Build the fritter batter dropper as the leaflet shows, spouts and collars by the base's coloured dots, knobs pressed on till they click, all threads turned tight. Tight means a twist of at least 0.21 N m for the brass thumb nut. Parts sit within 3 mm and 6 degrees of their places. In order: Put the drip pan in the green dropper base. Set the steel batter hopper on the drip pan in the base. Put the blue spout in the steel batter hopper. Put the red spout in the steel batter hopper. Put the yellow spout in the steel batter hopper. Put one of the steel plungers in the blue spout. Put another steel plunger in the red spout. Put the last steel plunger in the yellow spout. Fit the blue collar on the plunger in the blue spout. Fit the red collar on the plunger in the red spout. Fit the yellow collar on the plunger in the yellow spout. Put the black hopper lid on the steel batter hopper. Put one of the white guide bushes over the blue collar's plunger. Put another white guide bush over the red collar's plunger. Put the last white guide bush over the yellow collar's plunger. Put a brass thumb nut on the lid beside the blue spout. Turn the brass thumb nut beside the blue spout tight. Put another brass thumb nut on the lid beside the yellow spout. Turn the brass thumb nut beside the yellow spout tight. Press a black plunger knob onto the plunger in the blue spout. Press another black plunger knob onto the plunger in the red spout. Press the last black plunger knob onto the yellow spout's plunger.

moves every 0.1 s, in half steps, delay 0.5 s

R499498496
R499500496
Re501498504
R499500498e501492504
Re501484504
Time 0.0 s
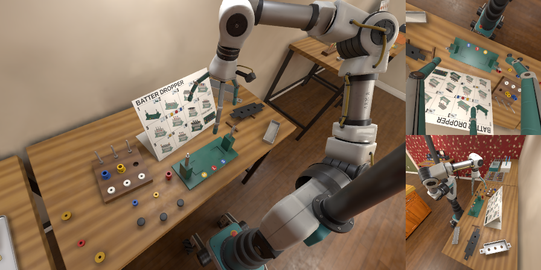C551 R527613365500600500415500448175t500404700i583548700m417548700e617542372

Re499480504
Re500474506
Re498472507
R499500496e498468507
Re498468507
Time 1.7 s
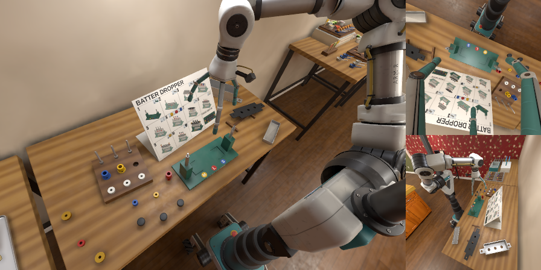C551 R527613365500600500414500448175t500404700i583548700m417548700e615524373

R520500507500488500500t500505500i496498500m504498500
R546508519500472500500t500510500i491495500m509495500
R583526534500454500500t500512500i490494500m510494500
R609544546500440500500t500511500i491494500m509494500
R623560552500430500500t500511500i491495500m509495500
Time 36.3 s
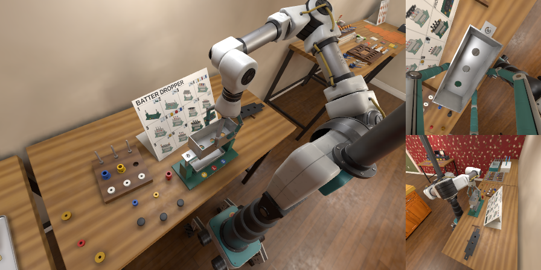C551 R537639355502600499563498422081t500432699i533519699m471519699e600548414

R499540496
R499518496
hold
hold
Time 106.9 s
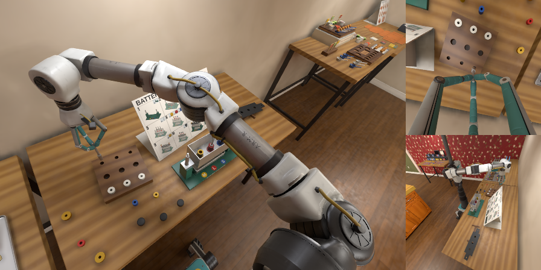C551 R423651345500600500409500459003t500493699i507504699m492505699e511575334

R637440503
R639444503
R639448503
R642454504
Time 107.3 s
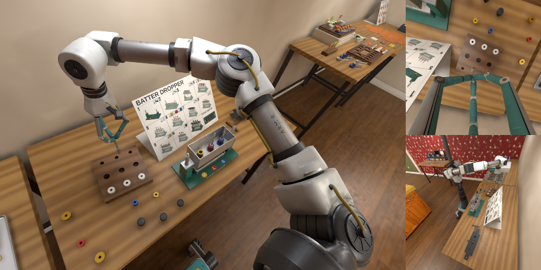C551 R445638346499600501409499459003t500493699i507504699m492505699e532562345

R642458504e638494505
R644466504e638500497
R644476504
R639496503
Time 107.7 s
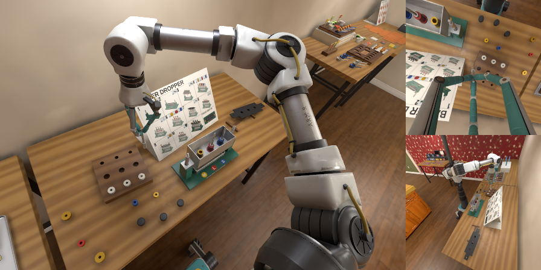C551 R470628348499600500409499459003t500493699i507504699m492504699e557555352

R627514504
R598534501
R566546499i487494495
R534544497
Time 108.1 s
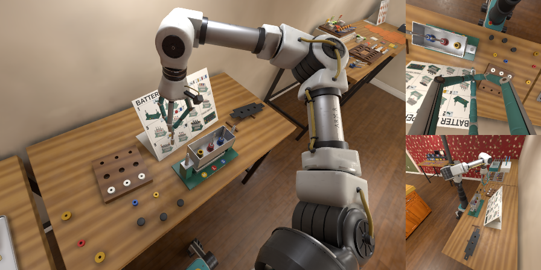C551 R497621349499600500409499459003t500493699i507504699m493504699e583553354

R514532496
R503518497
R499510496
hold
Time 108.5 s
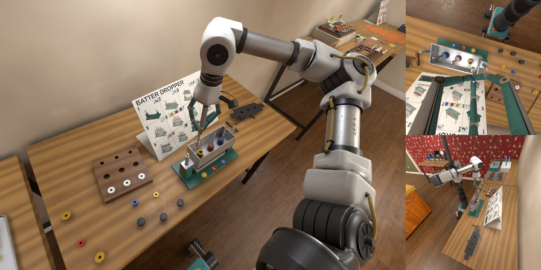C551 R519624350499600500409499459003t500493699i507504699m493504699e606560352

hold
hold
hold
hold
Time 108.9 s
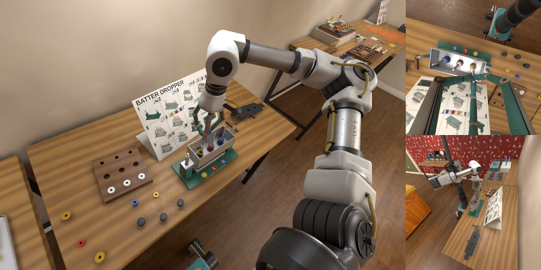C551 R522630350500600500409500459003t500493699i507504699m492505699e610564351

R501500498
R501504498501500504500
R503508497502500506500
R505510497502500508500
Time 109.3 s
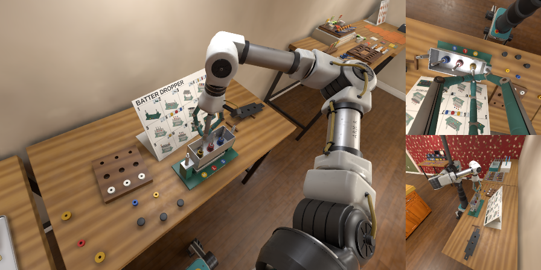C551 R522631350500600500409500459003t500493699i507504699m492505699e610564351

R503510497
R501510498
R499510498
R499512498
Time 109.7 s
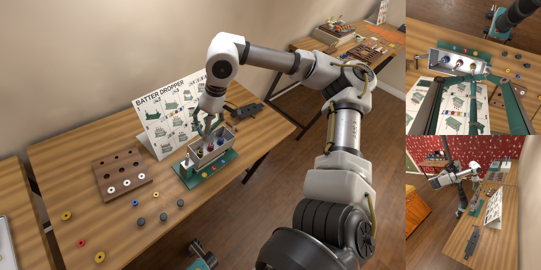C551 R522632351499600500409499459003t500493699i507504699m492505699e611564351

R501512496
R501510496
R499510496
R499510498
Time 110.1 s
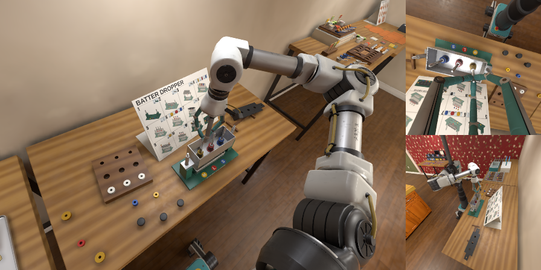C551 R522634351496600500409496459003t500493699i507504699m492505699e614566351

R499512498
R499510496t500508497i487492494m514492493
R499510496
R499510496
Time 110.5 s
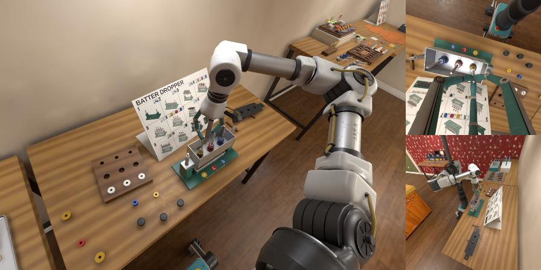C551 R522637351496600500409497459003t500493699i507504699m492505699e614567351

hold
hold
hold
R499498496t500506498i490495496m510495496
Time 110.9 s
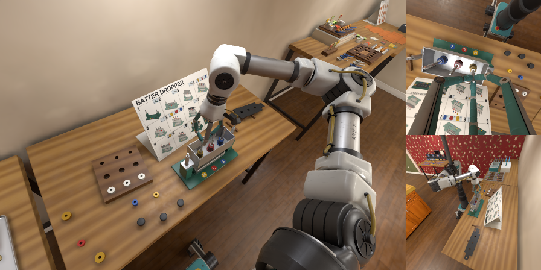C551 R522639351496600500409496459003t500493699i507504699m493504699e614568351

Rt500502500i497498499m504498499
Rt500499500i501500500m499500500
Rt500499500i501501500m499501500
Rt500498500i501501500m499501500
Rt500498500i502501500m498501500
Rt500494500i505503500m495502500
Rt500490500i509505500m491505500
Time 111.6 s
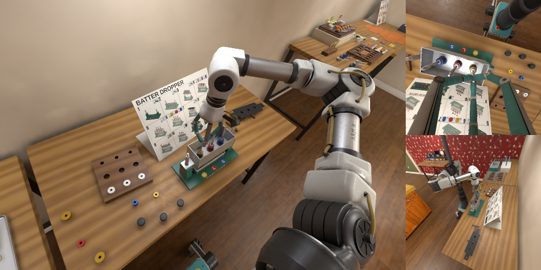C551 R522641351496600500409497459004t500492699i507504699m492505699e614569351

Rt500491500i508505500
hold
hold
Rt500499500
hold
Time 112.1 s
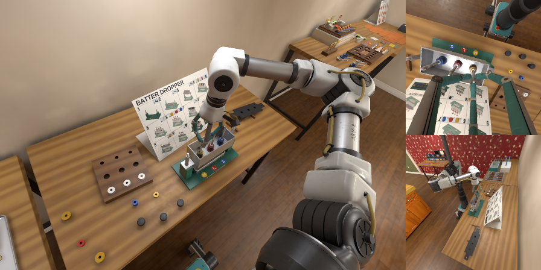C551 R522641351496600500409496459015t500486699i512507699m488507699e614569351

R499494498
R499490498e509496496
R499470496e507488494
R498448494
R494438491500498500500
R486446485500496500500
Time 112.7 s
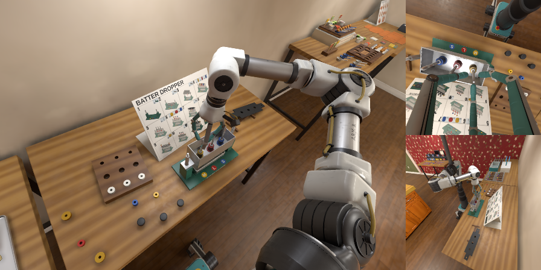C551 R522641351496600500409497459030t500478699i518511699m481511699e614569351

R461476469500492500500
R435512449499486498500
R412546432499482498500e411482523
R399564423501480498500
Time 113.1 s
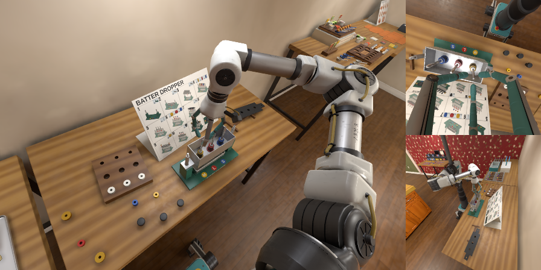C551 R522635351496600500409496459030t500478699i518511699m481511699e614567351

R396574420501478498500
R398578419499478498500
R399580421500478500500
R401582421500480500500e369518504
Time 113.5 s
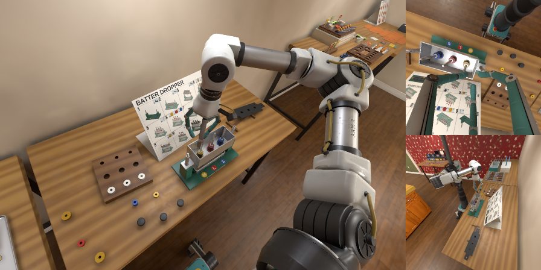C551 R514632345496600500412497453030t500478699i518511699m481511699e607563352

R401584423500480500500
R403586424500480500500
R404590426500480500500
R409590429500480500500
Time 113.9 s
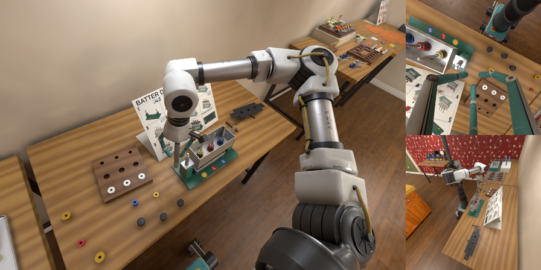C551 R495646331499600500419499441030t500478699i518511699m481511699e583561356

R424584439500484500500
R442572453501488502500
R463552470501492502500
R481534482
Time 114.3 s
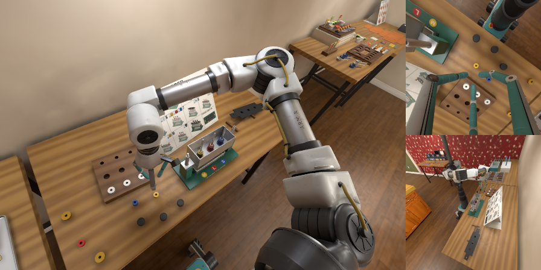C551 R477662317500600500427500431030t500478699i518511699m481511699e557565356

R492518492
R498508494
R499502496
hold
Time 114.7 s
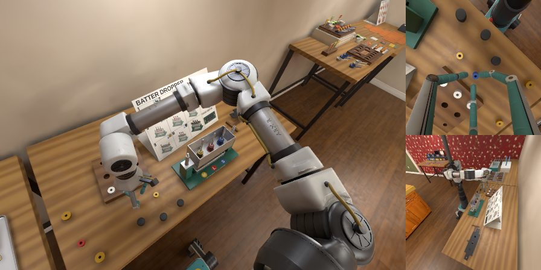C551 R464677307501600500434501425030t500478699i518511699m481511699e536574351

hold
hold
hold
R498516501
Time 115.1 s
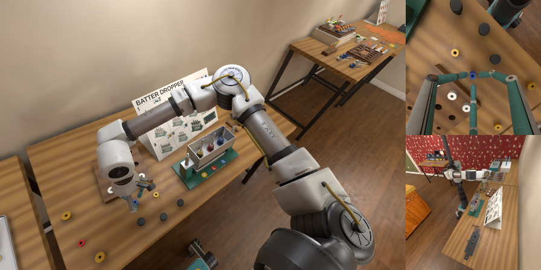C551 R462681306500600500435500424030t500478699i518511699m481511699e533577350

R495532503
R495540503e491518498
R496536501e491518498
R499520498
R501508498
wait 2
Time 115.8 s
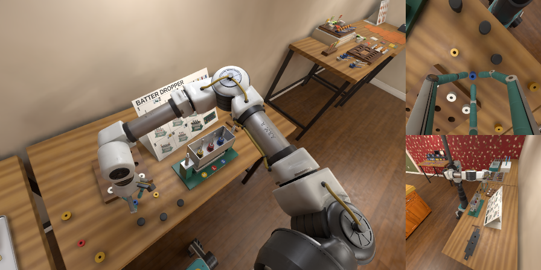C551 R462684306500600500435500424030t500478699i518511699m481511699e532579350

hold
Rt500502500i498499500m502499500
Rt500508500i496498500m504498500
Rt500504500
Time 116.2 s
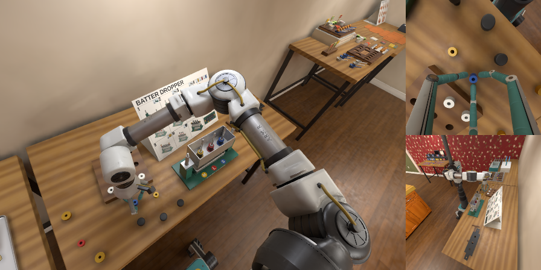C551 R462689307500600500435500424030t500478699i518511699m481511699e531581349

Rt500504500i496498500m504498500
Rt500503500i496498500m504498500
Ri496498500m504498500
Rt500502499i496497499m504498499
Rt500506497i491494496m509495496
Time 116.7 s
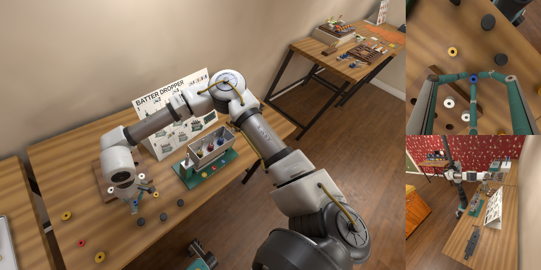C551 R462689307500600500435500424025t500481699i517510699m483510699e531581349

R499494498t500507497m510494496
R502472499i491495496m509495496
R507444502
R527412518500496500500
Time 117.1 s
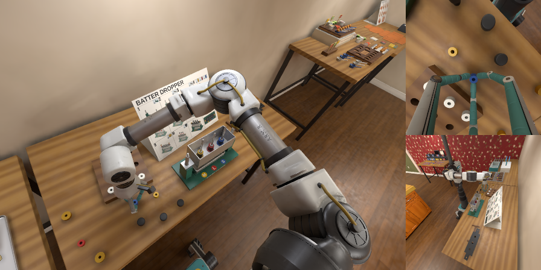C551 R462689307500600500435500424018t500485700i513508700m486508700e531581349

R548390533500494500500
R571384550500492500500
R584388559500490500500
R590394567500488500500
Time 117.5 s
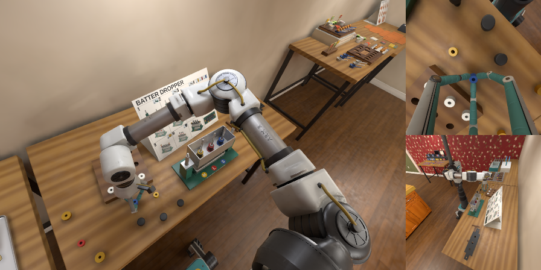C551 R462687307500600500435500424016t500486698i513507699m487507699e532580349

R595400570499488498500
R597406572501488498500e634470508
R600412573501488498500e632478500
R602414574501488498500e635490495
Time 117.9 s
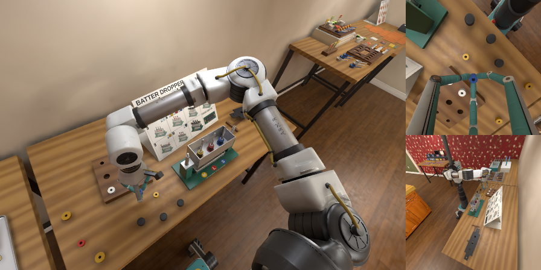C551 R469670312500600500437500422016t500486698i513507699m487507699e544570353

R605418576499488498500e634500490
R607422577501486498500e630504482
R608426579501486498500
R608430579501486498500
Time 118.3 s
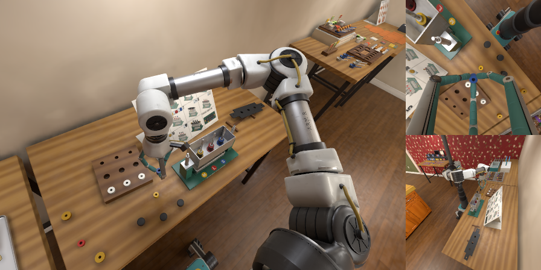C551 R486651326499600500443499418016t500486698i513507699m487507699e569564357

R610434581501486498500
R613442584501486498500
R613452582501486498500
R602472574499488498500e579530469
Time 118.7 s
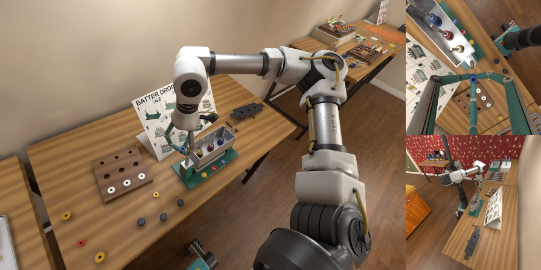C551 R506636340499600500450500413016t500486698i513507699m487507699e594562355

R584492561501490498500
R553508538
R527516518
R508516506
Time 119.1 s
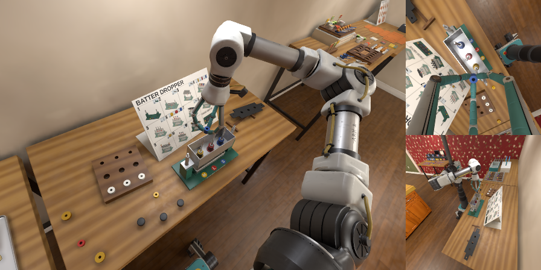C551 R526624356499600500458500409016t500486698i513507699m487507699e614567350

R500510500
hold
hold
R499498496
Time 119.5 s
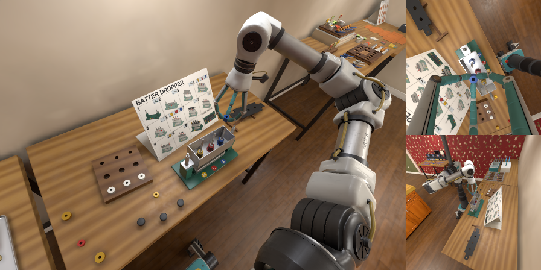C551 R542622368500600500465500406016t500486698i513507699m487507699e625572346

hold
hold
R503514497501498502500
R507530496
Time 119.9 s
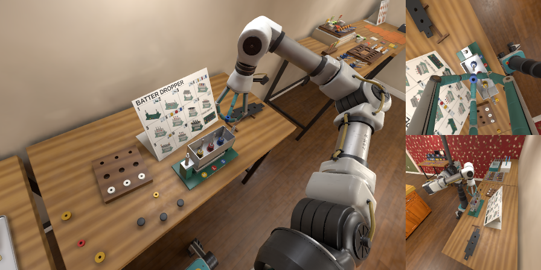C551 R544624369500600500465500406016t500486698i513507699m487507699e626573346

R509542496
R507542496498500501500
R501536496
R499526496
R499514496
hold
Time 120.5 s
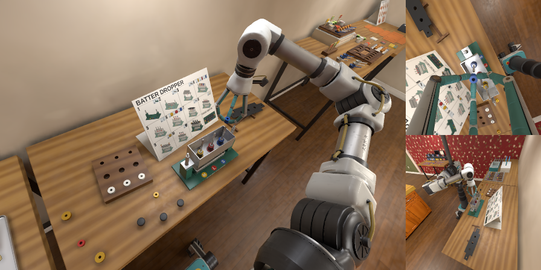C551 R544627369500600501465500406016t500486698i513507699m487507699e627574345

hold
hold
R499522498
R499550498
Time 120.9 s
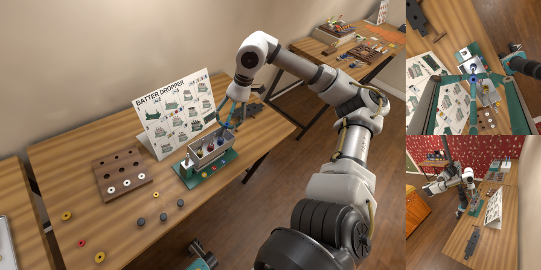C551 R545634369500600499466499406016t500486698i513507699m487507699e629577345

R501572498
R499576496
R499566496
R499548496
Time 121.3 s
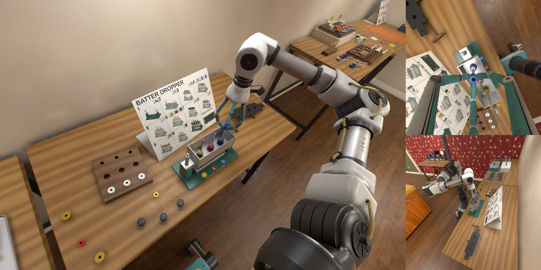C551 R545635369500600500465499406016t500486698i513507699m487507699e629578345

R501524498
R501508496
hold
hold
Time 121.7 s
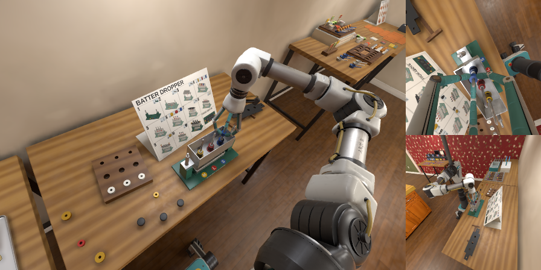C551 R545648369500600499466499406016t500486698i513507699m487507699e630581345

hold
Rt500503499i496497498m504497498
Rt500499500i500500501m500500501
Ri501500500m499501500
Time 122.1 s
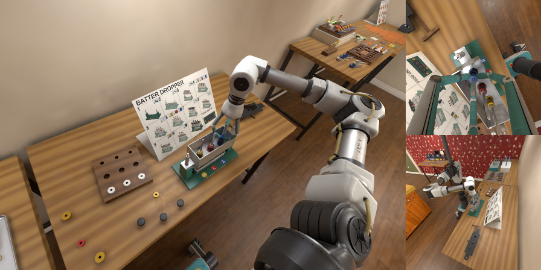C551 R545653369500600499465499406016t500486698i513507699m487507699e631583345

Rt500499500i501501500m499501500
Rt500498500i502501499m498501499
Rt500497500i502501500m498501500
Ri503502500m498501500
hold
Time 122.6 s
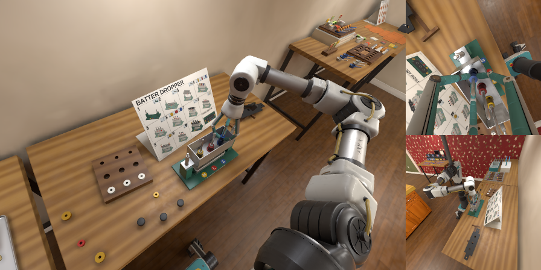C551 R545653369500600500465499406018t500485699i514508699m486508699e631583345

R499496498
R499494496i503502501
R499480496
R499456496e501488498
R499422498t500499500m499501500e503476495
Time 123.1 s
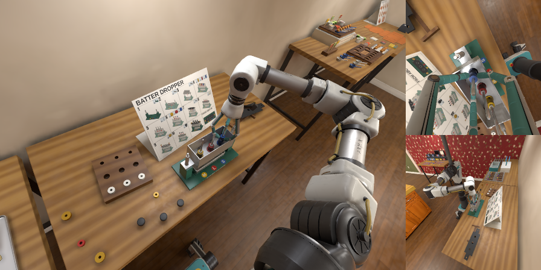C551 R545653369500600500465499406024t500481699i515509698m484509699e631583345

R499390496t500498500
R497382495t500498501m498501501
R491396490
R473426474
R446454452t500499500i501500500
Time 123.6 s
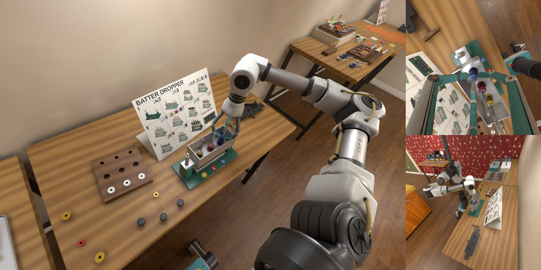C551 R545650369500600500465499406026t500481699i518511699m484509699e630582345

R417482429
R397506413e430460527
R388524403
R385534400
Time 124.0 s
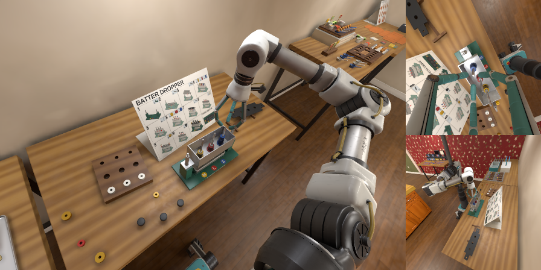C551 R544631369499600500465499406029t500479699i518511699m482511700e628576345

R385542400
R386544404
R388548403e383482520
R388550405e377484514
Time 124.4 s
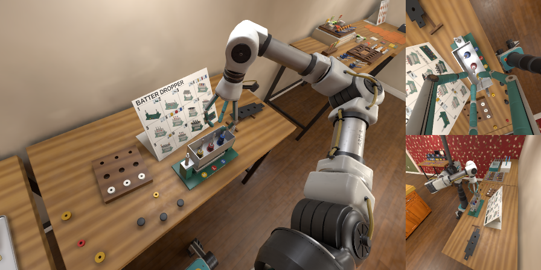C551 R531626358500600500466500406030t500478700i519511699m481511700e618569349

R390554405e369490506
R390556405e366500500
R390556405e364506492
R390556405e363512484
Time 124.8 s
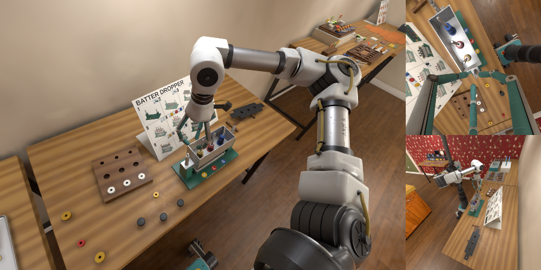C551 R510634341501600500465500406030t500478700i519511699m481511700e597563355

R391558407e363516474
R391560407e365526467
R391560409e367534458
R393560406e373536451
